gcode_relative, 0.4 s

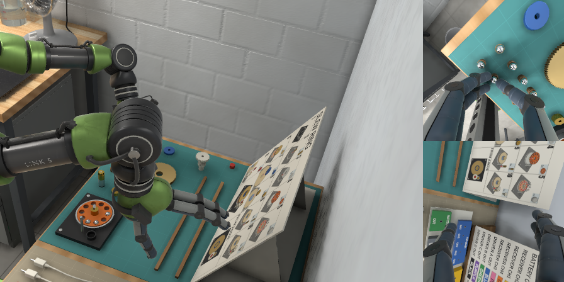R 639 -47 234, 59 19 -78, 75 23 62, 126, tips 0 -75 146, 12 74 147, -12 74 147. L 366 387 20, 0 0 -100, 64 -77 0, 9, tips 0 13 146, 12 -12 147, -12 -12 147. Camera 736 -551 854, -11 77 -62, 97 23 11

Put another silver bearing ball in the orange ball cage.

T1 G91 G1 X0.0 Y-0.3 Z0.0
T2 G91 G1 X0.0 Y0.0 Z0.0 A0.0 B0.0 C0.0 S3.2
T2 M100 (thumb) 0.0 1.4 0.1
T2 M100 (index) 0.0 0.7 0.3
T2 M100 (middle) 0.0 6.5 0.2
